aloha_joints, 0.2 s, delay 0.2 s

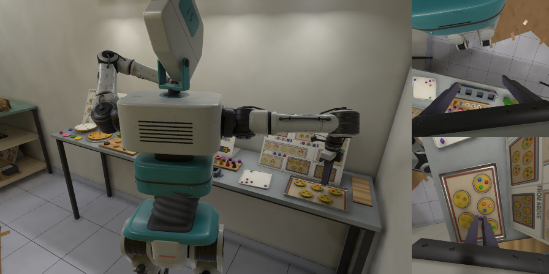R joints 58 100 -81 85 98 -68 114, 284 -645 67, 0 1 -100, 76 -65 -1, 11. L joints 125 20 -104 122 -62 73 -87, 300 41 244, 0 0 -100, 0 100 0, 128. Torso joints 391. Base. Camera -758 -194 688, 92 9 -38, 10 -99 1
[2.177, 0.358, -1.822, 2.126, -1.085, 1.275, -1.519, 1.00, 1.005, 1.743, -1.414, 1.478, 1.717, -1.187, 1.989, 0.09, 0.391, 0.000, 0.000, 0.000]

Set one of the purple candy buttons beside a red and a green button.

[2.177, 0.358, -1.822, 2.125, -1.084, 1.275, -1.519, 1.00, 0.987, 1.665, -1.421, 1.175, 1.796, -1.198, 1.868, 0.07, 0.391, 0.000, 0.000, 0.000]
